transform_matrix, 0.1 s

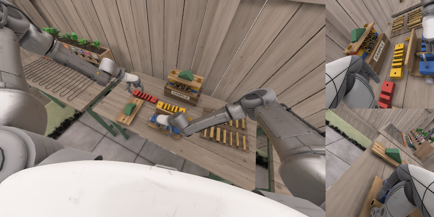R 441 91 49, 3 3 -100, 34 94 4, 10, tips 15 32 134, 17 69 135, 7 47 80, -11 43 71. L 606 296 204, 0 0 -100, -47 88 0, 41, tips 12 -11 134, 16 -91 136, 7 -47 80, -11 -43 71. Base. Camera 126 16 770, 54 10 -83, 19 -98 0
right matrix: -0.941 0.337 0.029 0.441 0.338 0.941 0.032 0.091 -0.017 0.040 -0.999 0.049; gripper: 0.010; thumb: 0.015 0.032 0.134; index: 0.017 0.069 0.135; middle: 0.007 0.047 0.080; ring: -0.011 0.043 0.071
left matrix: -0.881 -0.474 0.000 0.606 -0.474 0.881 0.002 0.296 -0.001 0.002 -1.000 0.204; gripper: 0.041; thumb: 0.012 -0.011 0.134; index: 0.016 -0.091 0.136; middle: 0.007 -0.047 0.080; ring: -0.011 -0.043 0.071
base: 0.000 0.000 0.000

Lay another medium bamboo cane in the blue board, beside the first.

right matrix: -0.941 0.337 0.030 0.440 0.338 0.941 0.033 0.092 -0.017 0.041 -0.999 0.059; index: 0.016 0.068 0.135
left matrix: -0.881 -0.474 -0.001 0.606 -0.474 0.881 0.003 0.296 -0.001 0.003 -1.000 0.204; gripper: 0.042
